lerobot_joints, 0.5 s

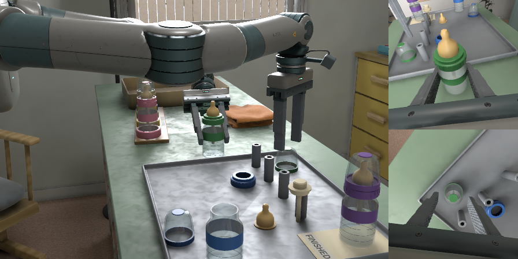R joints 85 35 -82 68 84 -93 89, 745 -314 78, 0 0 -100, -84 -54 0, 67. L joints 80 18 -101 83 139 -33 109, 609 -164 51, -13 -86 -50, -99 15 0, 57. Torso joints 615. Base. Camera 260 -1221 442, 26 91 -31, 96 -28 -2
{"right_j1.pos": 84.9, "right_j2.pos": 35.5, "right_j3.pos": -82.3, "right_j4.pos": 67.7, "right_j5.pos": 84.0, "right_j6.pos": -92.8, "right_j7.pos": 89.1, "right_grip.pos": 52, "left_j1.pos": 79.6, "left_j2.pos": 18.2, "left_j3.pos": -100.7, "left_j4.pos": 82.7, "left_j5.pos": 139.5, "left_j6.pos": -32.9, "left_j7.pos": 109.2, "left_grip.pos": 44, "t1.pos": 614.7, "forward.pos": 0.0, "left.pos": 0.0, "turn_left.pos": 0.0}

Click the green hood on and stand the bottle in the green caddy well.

{"right_j1.pos": 81.5, "right_j2.pos": 35.3, "right_j3.pos": -83.2, "right_j4.pos": 67.3, "right_j5.pos": 82.5, "right_j6.pos": -89.0, "right_j7.pos": 88.9, "right_grip.pos": 52, "left_j1.pos": 79.6, "left_j2.pos": 18.2, "left_j3.pos": -100.7, "left_j4.pos": 82.7, "left_j5.pos": 139.5, "left_j6.pos": -32.9, "left_j7.pos": 109.2, "left_grip.pos": 39, "t1.pos": 614.4, "forward.pos": 0.0, "left.pos": 0.1, "turn_left.pos": 0.0}
